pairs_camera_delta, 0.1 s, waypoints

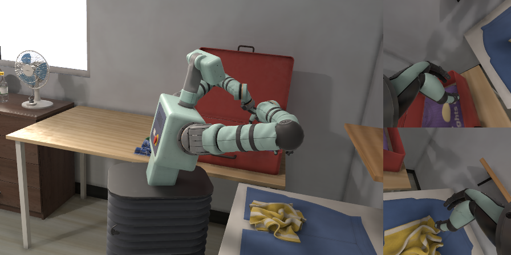R 365 100 1423, -8 95 31, 96 -2 29, 40, tips 12 13 105, 18 65 105, 3 66 105. L 310 9 1684, -8 95 32, -99 -4 -13, 40, tips 13 -13 105, 17 -65 106, 3 -66 105. Base. Camera 748, 8 -95 -31

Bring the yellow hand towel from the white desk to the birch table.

R: position x=+1 y=+0 z=+1 rotation rx=+0.0 ry=-0.6 rz=-0.2 grip=+1 thumb thumb_x=+0 thumb_y=+0 thumb_z=+0 index index_x=+0 index_y=+0 index_z=+0 middle middle_x=+0 middle_y=-1 middle_z=+0 | L: position x=+0 y=+0 z=+1 rotation rx=-0.1 ry=+0.0 rz=+0.0 grip=+1 thumb thumb_x=+0 thumb_y=+0 thumb_z=+0 index index_x=+0 index_y=+1 index_z=+0 middle middle_x=+0 middle_y=+1 middle_z=+0 | base forward=-23 left=-9 turn_left=-12.3
